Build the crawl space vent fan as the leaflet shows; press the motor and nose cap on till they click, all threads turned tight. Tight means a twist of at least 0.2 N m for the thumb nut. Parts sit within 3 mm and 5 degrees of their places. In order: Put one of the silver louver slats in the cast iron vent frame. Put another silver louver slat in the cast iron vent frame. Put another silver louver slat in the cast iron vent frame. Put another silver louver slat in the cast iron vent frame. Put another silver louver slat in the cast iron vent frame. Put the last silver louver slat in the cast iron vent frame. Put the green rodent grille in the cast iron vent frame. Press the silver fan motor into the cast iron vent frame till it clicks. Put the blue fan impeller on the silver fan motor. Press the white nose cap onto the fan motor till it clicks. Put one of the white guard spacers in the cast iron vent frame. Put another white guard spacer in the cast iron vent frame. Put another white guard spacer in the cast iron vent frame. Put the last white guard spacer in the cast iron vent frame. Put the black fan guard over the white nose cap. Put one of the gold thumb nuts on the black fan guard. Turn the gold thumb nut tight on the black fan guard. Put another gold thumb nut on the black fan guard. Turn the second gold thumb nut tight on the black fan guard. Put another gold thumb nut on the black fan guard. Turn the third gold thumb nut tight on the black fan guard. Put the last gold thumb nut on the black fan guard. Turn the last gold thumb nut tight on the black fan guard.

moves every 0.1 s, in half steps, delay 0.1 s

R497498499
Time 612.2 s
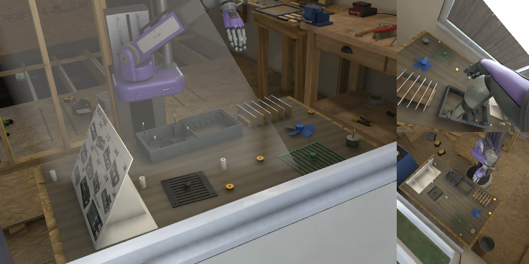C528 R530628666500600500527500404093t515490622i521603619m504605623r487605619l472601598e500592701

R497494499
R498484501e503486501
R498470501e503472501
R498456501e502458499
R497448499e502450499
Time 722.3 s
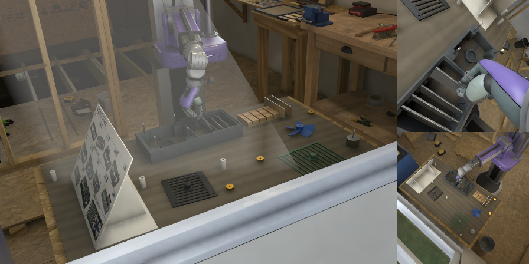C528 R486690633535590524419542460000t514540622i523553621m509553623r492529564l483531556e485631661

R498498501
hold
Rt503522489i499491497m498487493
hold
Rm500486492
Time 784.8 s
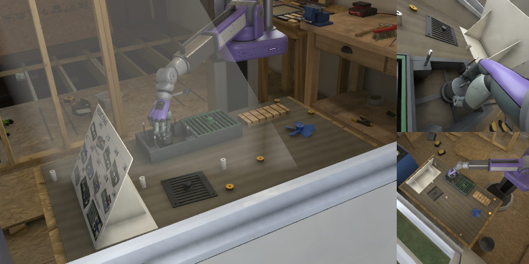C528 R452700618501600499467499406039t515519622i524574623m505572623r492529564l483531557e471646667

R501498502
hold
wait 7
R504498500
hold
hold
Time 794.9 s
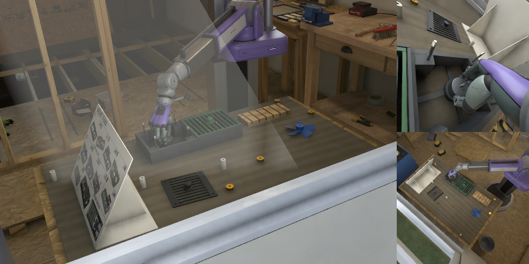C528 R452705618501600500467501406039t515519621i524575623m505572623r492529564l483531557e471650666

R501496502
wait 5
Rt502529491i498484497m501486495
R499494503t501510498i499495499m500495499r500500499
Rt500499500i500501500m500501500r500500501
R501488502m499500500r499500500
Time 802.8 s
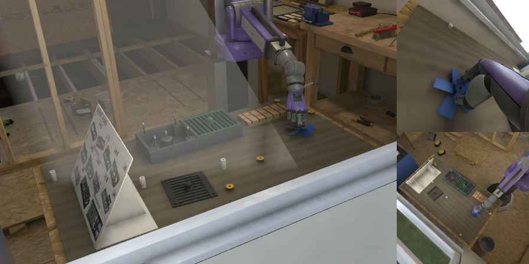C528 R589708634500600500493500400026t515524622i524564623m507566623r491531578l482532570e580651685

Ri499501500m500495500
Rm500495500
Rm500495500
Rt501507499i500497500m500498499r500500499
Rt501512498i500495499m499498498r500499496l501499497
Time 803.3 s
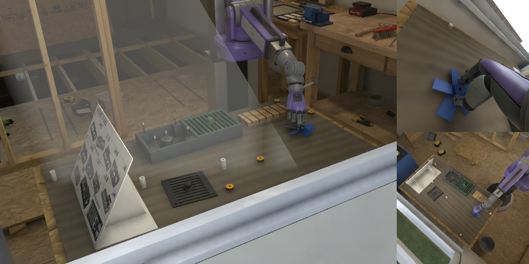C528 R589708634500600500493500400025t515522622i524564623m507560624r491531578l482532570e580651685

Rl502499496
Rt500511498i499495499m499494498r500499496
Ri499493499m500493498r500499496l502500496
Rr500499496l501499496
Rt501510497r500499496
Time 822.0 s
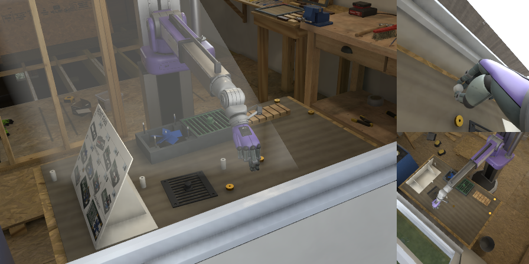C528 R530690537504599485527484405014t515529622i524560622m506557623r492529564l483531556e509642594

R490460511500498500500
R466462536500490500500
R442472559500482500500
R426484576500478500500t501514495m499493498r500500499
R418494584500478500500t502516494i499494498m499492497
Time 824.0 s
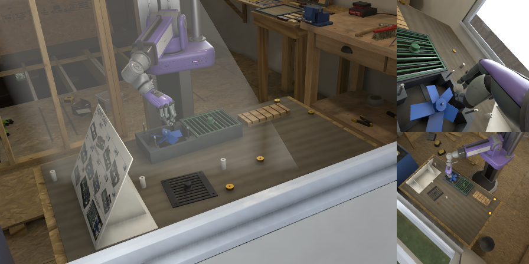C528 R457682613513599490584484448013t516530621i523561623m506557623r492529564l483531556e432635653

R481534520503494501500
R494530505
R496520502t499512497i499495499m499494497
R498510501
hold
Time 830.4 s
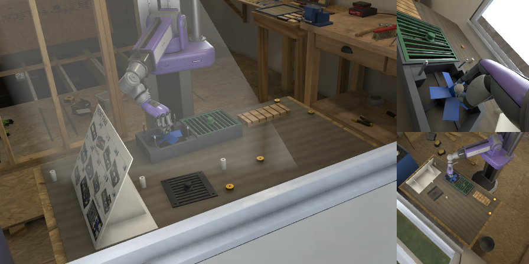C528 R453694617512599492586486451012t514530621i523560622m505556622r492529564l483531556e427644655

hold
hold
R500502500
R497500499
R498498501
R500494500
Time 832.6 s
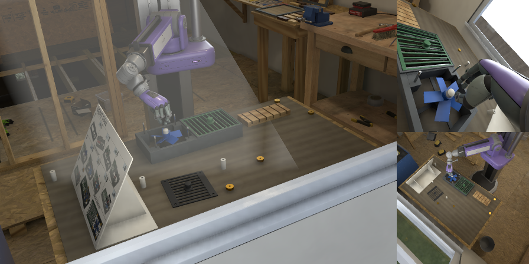C528 R453682616511599492586487451020t515527622i524564622m506560623r492529565l483531557e427634655

R484462421504520503500t500501500i500502500l500500505
R480484399504526503500l500501507
R478494389504530503500r500501503l500501506
R476500385502532504500r500501503
R476500385502532504500r500501503l500501502
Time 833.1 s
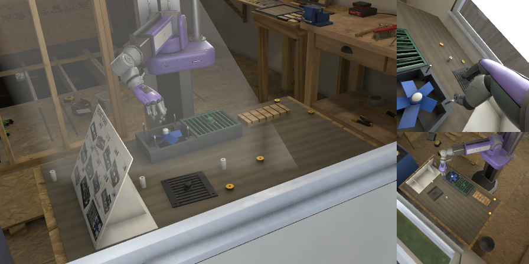C528 R449672595508600494575490435028t515526622i524569622m506569623r491530575l482531567e427624638

R476498385502536504500l500501502
R472498387502542504500
R466500392504552505500
R463504400506560504500
R469524422504554505500
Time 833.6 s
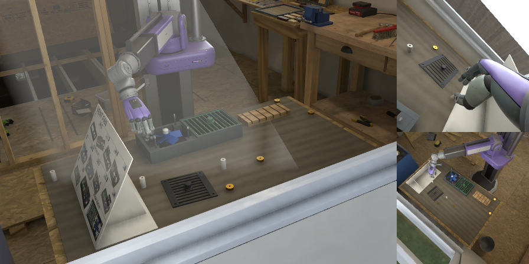C528 R441672564503600497547496412028t515526622i524569622m506569623r491531578l482532570e428623613

R476550445502540504500
R487572473501522502500
R497584493
R499576503
R500558504
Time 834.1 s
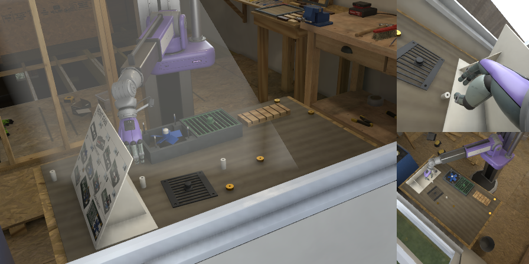C528 R436686551501600501518500402028t515526622i524569622m506569623r491531578l482532570e431634603

R499536503
R499522503
R499510503
hold
R501500502
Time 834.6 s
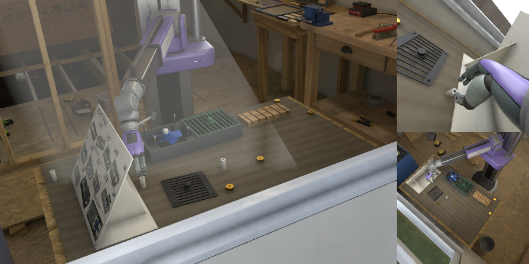C528 R436696551501600500518500402028t515526622i524569622m506569623r491531578l482532570e431643603

hold
hold
hold
R499508503
R497518504
R497522504501500502500
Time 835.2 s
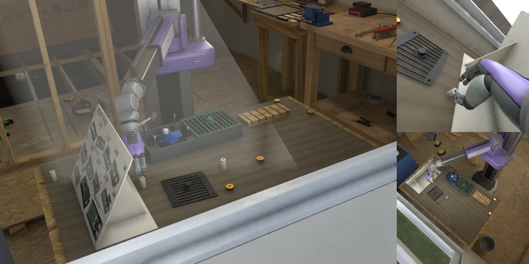C528 R437698552501600500518500402028t515526622i524569622m506569623r491531578l482532570e431644603

R499524503
R499524503
R498524501
R498520501
R499514503
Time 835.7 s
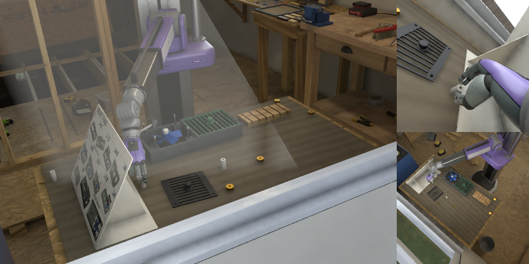C528 R436705552500600500518500402028t515526622i524569622m506569623r491531578l482532570e431650603

R499506503
hold
hold
Rt500503500m500497500
Rt500504500i500498500m500495500
Rt500504500
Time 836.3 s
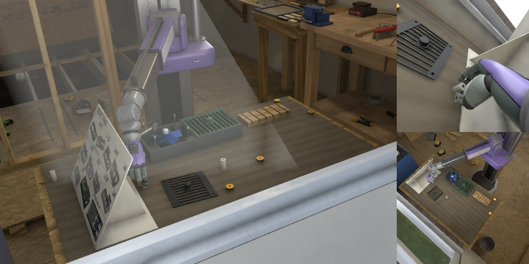C528 R436707552500600500518500402026t515527622i524569622m506568623r491531578l482532570e431652603

Rt500504500m500495500
Rt500504500i500498500m500495500
Rm500495500
Rt500503500m500495500
Rt500504500i500498500m500495500
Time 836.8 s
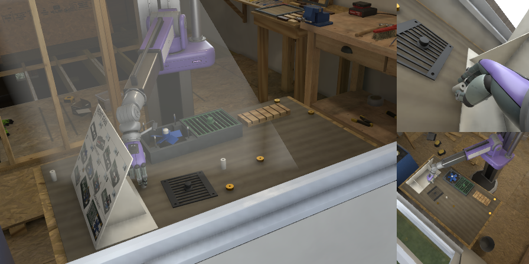C528 R436707552500600500518500402016t515532622i524566622m506560623r491531578l482532570e431652603

Rt500499500m500500499
hold
Ri500498500m500501499
hold
Ri500498500
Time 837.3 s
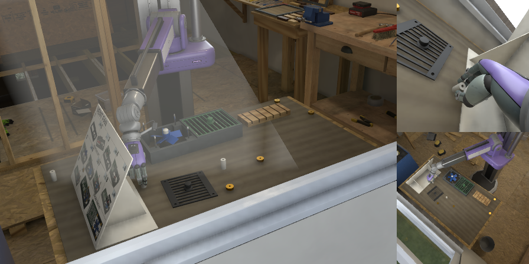C528 R436707552500600500518500402015t515531622i524564622m506560622r491531578l482532570e431652603

Ri500498500m500501500
Ri500498500
Ri500498500
Ri500497500
hold
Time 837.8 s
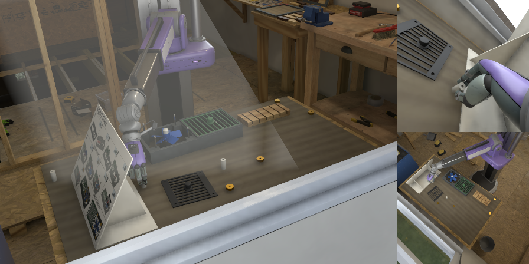C528 R436707552500600500518500402015t515531622i524562623m506561623r491531578l482532570e431652603

Rt500502500i500501500
Rt500507498i499499500m500498499r500500498l501500499
Rt501513496i499496499m499495498r500499496l501499496
Rt501513496i499493499m499494498l502499496
Rr500499496l502499496
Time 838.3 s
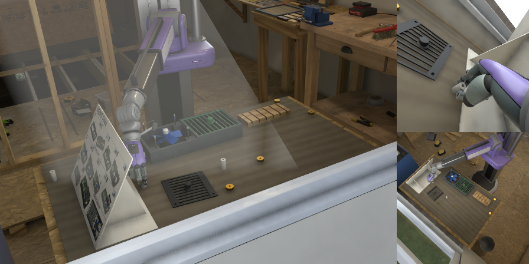C528 R436707552500600500518500402011t515534621i524562623m506559622r491531576l482532568e431652603

Ri499491498m500495498r500499496l502500496
Rt502512496m500495498r500499496l501499496
Rr500499496l501499496
Ri498493498r500499496l500499496
R499484503
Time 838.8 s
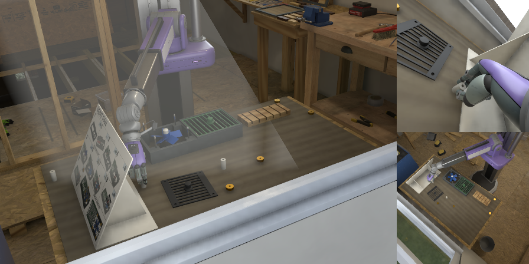C528 R436707552500600500518500402010t515534622i524560622m506558622r492529571l484530562e431652603

R499462503r500499496l500500498
R499432503r500499496l500501498
R501404502
R502386504r500500496l500501498
R501384506
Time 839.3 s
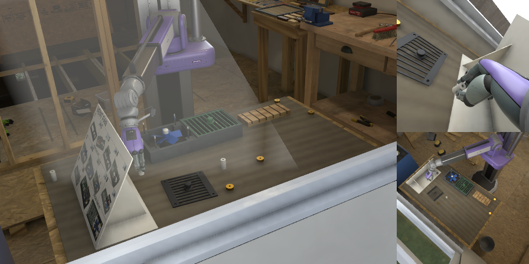C528 R436690552500600500518500402010t515534622i523560622m506558622r492528567l483531558e431640603

R504404522498506501500
R508432549498514501500
R516460579499522498500m500496499r500501498
R520484601499528498500
R523496613497532499500
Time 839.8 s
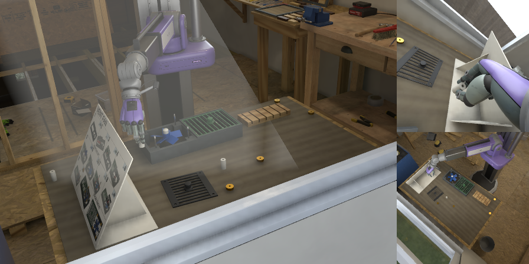C528 R438671565500600499506499400010t515534622i523560622m506558622r492528565l483531556e435622615

R524500615497532499500
R522502609497532499500
R518504598497528499500
R515514573500520500500
R507528539502510499500
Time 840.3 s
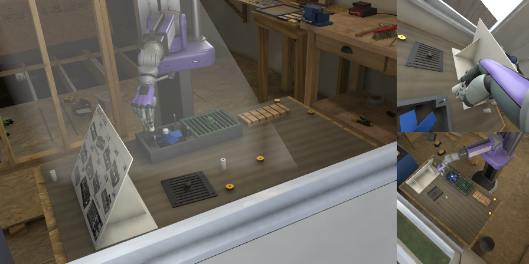C528 R444672593500600495478495403010t515534622i523560622m506558622r492529564l483531556e446623646

R502534514503504501500
R500526504
R501514502
R498508501
hold
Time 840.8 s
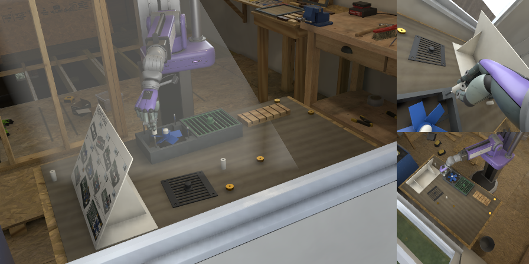C528 R445679596500600496475496403010t515534622i523560622m506558622r492529564l483531556e449628651

hold
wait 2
R500502500
R500506500501500502500
R500510500502500504500
R500510500
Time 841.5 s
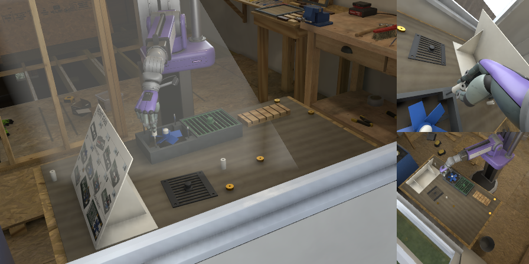C528 R445680596499600497475497403010t515534622i523560622m506558622r492529564l483531556e449629650

R500510500
R498510501
R498506501
hold
R501500502
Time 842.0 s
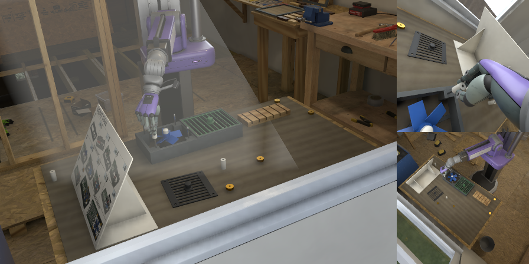C528 R445683595498600497475497403010t515534622i523560622m506558622r492529564l483531556e449632650

hold
hold
R498506501
R498516501
R498528501501500502500t504512496m500495498l501500501
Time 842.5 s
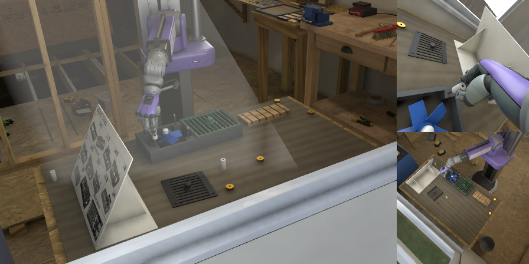C528 R445684596498600497475497403010t515534622i523560622m506558622r492529564l483531556e449632650

R498536501
R498534501
R499528503502500499500
R499520503t501513495m500497498
R500512500
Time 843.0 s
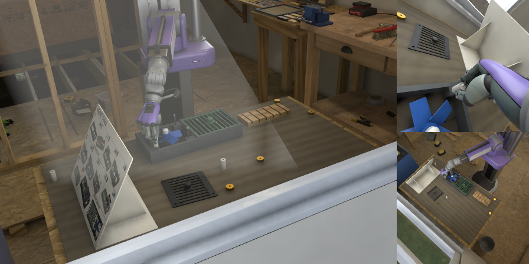C528 R445693596497600499475498403010t516534622i523560622m506557622r492529564l483531556e450639649

R500504500
hold
hold
Rt501506498i500496499m500498499r500500499
Rt500499500i500499500m500500501r500500499l501500500
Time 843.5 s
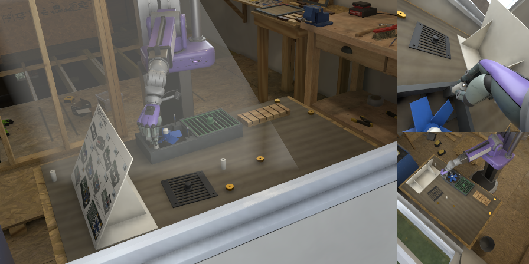C528 R445694596498600499475498403010t516534622i523560622m506558622r492529564l483531556e450640649

R498496501i500501500m500501500r499500500l499500500
R500492500r499500500l499500500
R508474498500502500500t500500499i500501500m500501499r499500500l500500501
R523458493500504500500t500499500i500502500m500502500r501500500l501500500
R561468479500510500500t500495500i500505500m500506500r501500501l501500501
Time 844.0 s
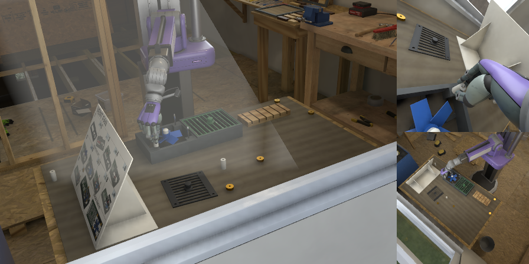C528 R446690595497600499474498403015t515531622i524562623m506560622r492529565l482531556e450638649

R596484465500516500500t500494500i500507500m500508500r500500505l500500507
R615496458500518500500t500495500r499501509l500499508
R619498456501518497500t500498500l500500506
R618500459501518497500r499502506l500501507
R620498458499520498500r500502504l500501506
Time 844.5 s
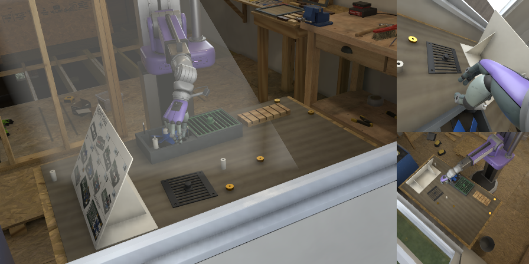C528 R473687585498600500460499408028t515526622i524569623m506569622r492530573l483531563e473635639

R619498456499520498500r500501503l500501506
R613500459501518497500r500501502l500501502
R599508466501514497500r500500501l500501502
R576516473499512498500l500501502
R544530485499508498500
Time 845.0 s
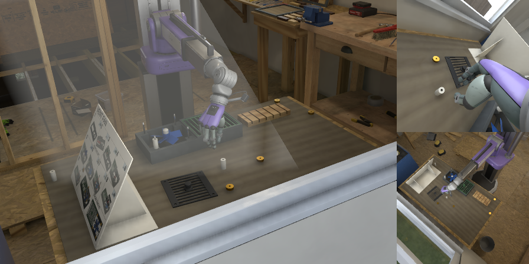C528 R503689575499600500445500416028t515526622i524569623m506569622r491532578l482532569e504636624

R517538494
R502532499
R498520501
R497510504
hold
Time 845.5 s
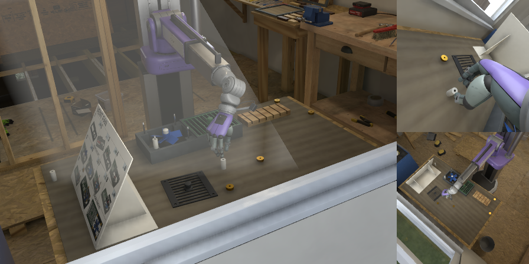C528 R507697573499600500443500418028t515526622i524569623m506569622r491531578l482532570e510643621

R498500501
hold
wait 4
R496496502
hold
hold
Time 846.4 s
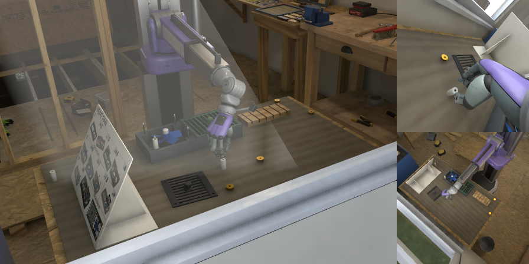C528 R507697573499600500443500418028t515526622i524569623m506569622r491531578l482532570e510643621

hold
R498508501
R496518502
R496522502
R496522502
R497524504
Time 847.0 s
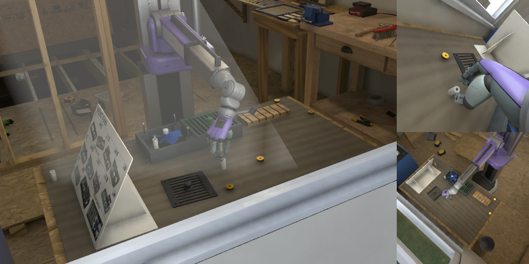C528 R507700573500600500443500418028t515526622i524569623m506569622r491531578l482532570e510646621

R497524504
R496520502
R496514500499500498500
hold
R499500503
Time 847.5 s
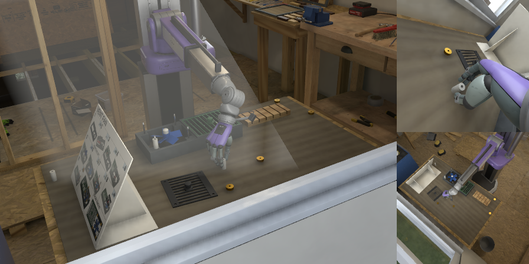C528 R507707573500600500443500418028t515526622i524569623m506569622r491531578l482532570e509652621

R499498503t500501500
Rt500504500i500496500m500496500
hold
Rt500504500
Rt500504500i500496500m500496500
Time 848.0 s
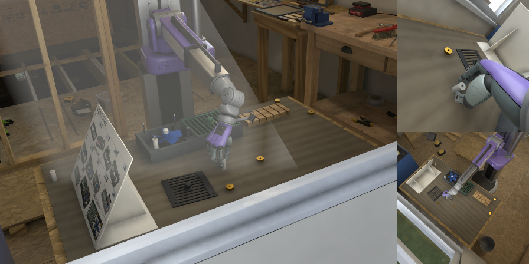C528 R507707574500600500443500418023t515529622i524566623m506566622r491531578l482532570e509652622

Ri500496500
Rt500504500i500496499m500496500
Rt500504500i500495499m500496500
Rt500499500i500501500m500496500
Ri500502501m500496501
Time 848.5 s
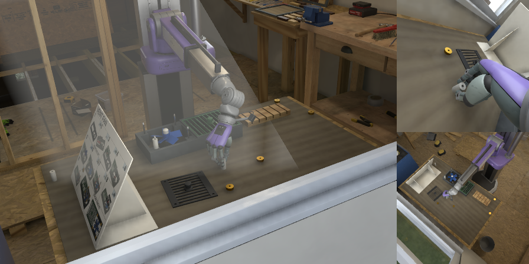C528 R507707574500600500443500418014t515533622i524562623m506561622r491531578l482532570e509652622

Rm500496501
Rm500495500
Rm500494500
Rt500504499i500498500m500498499
Rt501509498i499495499m499497498r500499497l501500498
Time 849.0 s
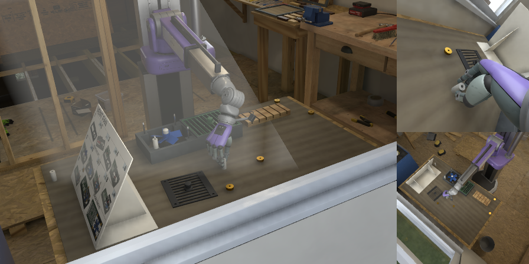C528 R507707574500600500443500418014t515530622i524564623m507556624r491531578l482532570e509652622

Ri499496499m499499498r500499496l501499496
Rt500507498i499497499m500496498
Rt500507498i500496499m500495498r500499496l501499496
Rt500508498i500495499m500494498r500499496l501499496
Rt500509497r500499496
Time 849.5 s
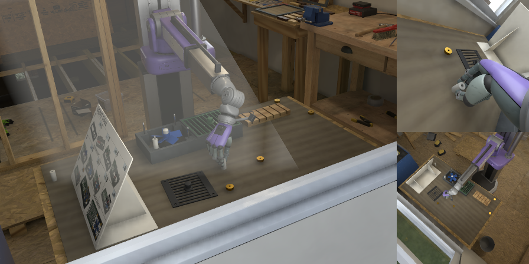C528 R507707574500600500443500418011t516533622i523562623m506556623r492530575l483531566e509652622

Rr500499496l501500496
R498494501i499496499r500499496l501500496
R498472501
R498444501r500499496l500500497
R498410501
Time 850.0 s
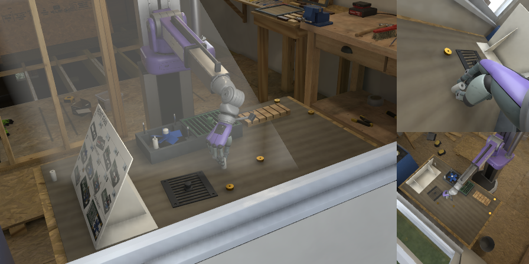C528 R507705574500600500443500418010t515533622i524561623m506556623r492529569l484531560e509650622

R497388504r500500496l500500498
R495382507i499495499r500500496
R488392512t500511496i499494499m499494497
R470420534500504500500t500512496m499493497
R449452560500508500500t500513495i499493498r500501498
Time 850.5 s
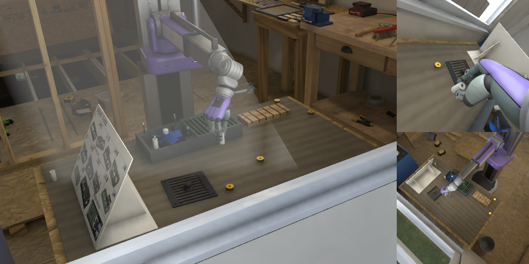C528 R506678575500600500443500418010t515533622i524561623m506556623r492528565l483531557e508627623

R433480581503510501500
R424492590503512501500
R419498594501514502500
R421500594501514502500
R428502586503512501500t502511497i498491498
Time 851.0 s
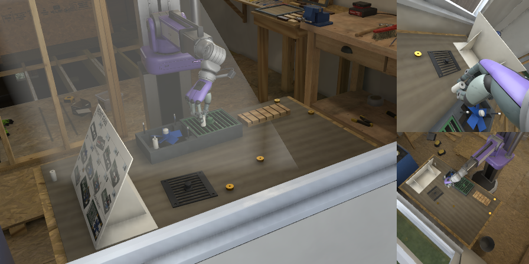C528 R488671595500600500436500424006t514536621i524562623m505553622r492529564l483531556e494622643

R437506572503510501500
R458522547
R480534523500504500500
R492530506500502500500t503509497i498493498m501498499
R496520502t503507498m501500500
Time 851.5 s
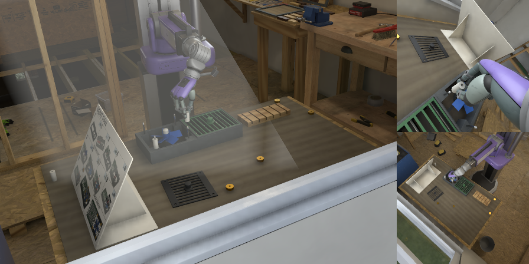C528 R475676611500600500430500428006t514535621i524561623m505552622r492529564l483531556e484625657

R500510500
hold
R498500501t501508497
hold
R498500501
